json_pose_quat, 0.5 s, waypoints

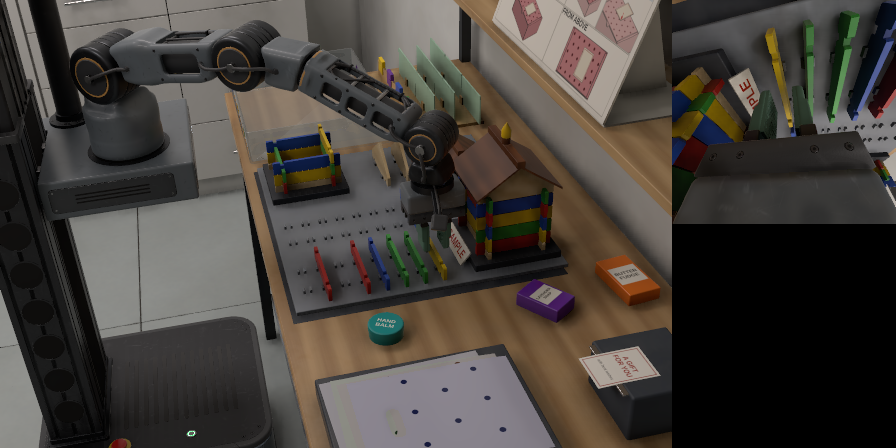R 558 -393 51, 1 0 -100, -100 -2 -1, 22. Base. Camera 224 -1614 890, 12 84 -53, 98 -18 -7
{"arm": {"position": [0.558, -0.393, 0.051], "rotation": [0.002, -0.714, 0.700, -0.002], "gripper": 0.022}, "base": [0.000, 0.000, 0.000]}

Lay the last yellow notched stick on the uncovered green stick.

{"arm": {"position": [0.558, -0.393, 0.028], "rotation": [0.002, -0.714, 0.700, -0.003], "gripper": 0.000}}
